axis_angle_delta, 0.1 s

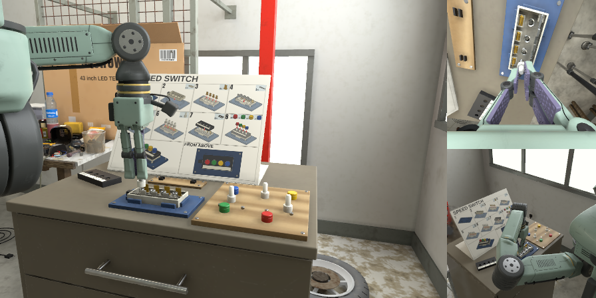R 569 92 61, 0 0 -100, -93 -37 0, 9. Base. Camera 81 -338 246, 88 42 -22, 44 -90 1

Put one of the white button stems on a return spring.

position: 0.1 -0.1 -0.6; gripper: 0.8
base: 0.0 0.0 0.0
